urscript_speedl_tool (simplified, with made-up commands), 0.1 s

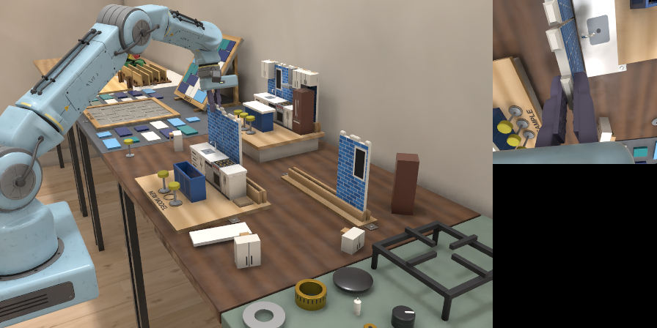R -100 361 1309, 11 97 -23, -88 -1 -48, 8. Base. Camera 568, -1 38 92, 100 2 0

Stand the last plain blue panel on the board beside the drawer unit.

speedl(in_tool([-0.006, -0.003, 0.017, 0.00, 0.00, 0.00]), a=5)
rq_move(235)
set_base([0.000, 0.000, 0.00])
